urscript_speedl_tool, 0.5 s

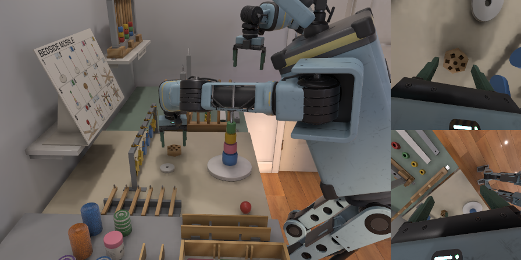R 227 330 1338, 0 100 0, 88 0 -48, 110. L -96 607 1137, 0 100 0, -100 0 -9, 78. Base. Camera 653, 0 43 90, 100 1 0

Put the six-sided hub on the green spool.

speedl(in_tool([0.000, 0.000, 0.000, 0.00, 0.00, 0.00]), a=5) # right
rq_move(0) # right
speedl(in_tool([-0.003, 0.000, 0.047, 0.00, 0.00, 0.00]), a=5) # left
rq_move(168) # left
set_base([0.000, 0.000, 0.000])
